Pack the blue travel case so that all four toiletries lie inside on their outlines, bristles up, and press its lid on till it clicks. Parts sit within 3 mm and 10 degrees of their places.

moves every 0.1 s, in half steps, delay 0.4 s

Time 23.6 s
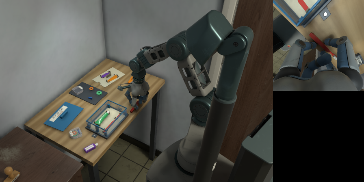C541 R509759518501600500545500590025t500478658i539500658m500522658r524500599e549647482

R500500498
R500498498t500500499m500500499
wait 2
Rt500500501
Rt500500501m500500501
hold
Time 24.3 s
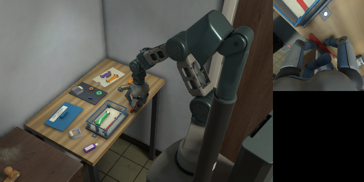C541 R508761518500600500545500589025t500478657i539500658m500522657r524500599e549647483

Ri496500501
hold
Ri495500501
Ri494500500
Ri493500500
Ri493500499
Ri493500499
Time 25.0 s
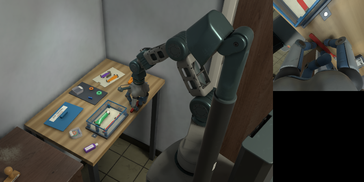C541 R508761518500600500545500589025t500478658i536500659m500522658r524500599e549647483

Ri492500498
Ri491500497
Rt500500499i490500496m500500499
Ri490500496
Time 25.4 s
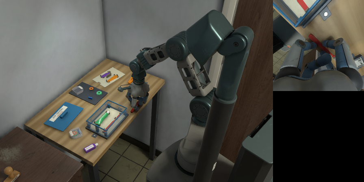C541 R508761518500600500545500589025t500478658i530500659m500522658r524500599e549647483

hold
Rt500499500i490500496m500501499
R500498500m500501500
R500492500
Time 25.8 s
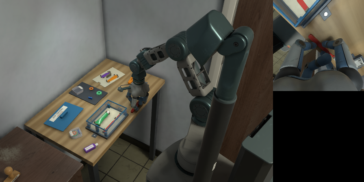C541 R508761518500600500545500589025t500478657i528500658m500522657r524500599e549647483

R500480500
R500458500
R498438500e530484478
R494426492506500506500
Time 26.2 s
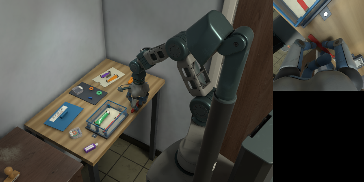C541 R508760518500600500545500589026t500478657i528500658m500522657r524500599e549647483

R488426482514502510500
R474440466524502518500
R459462453532502524500
R447480437530504526500
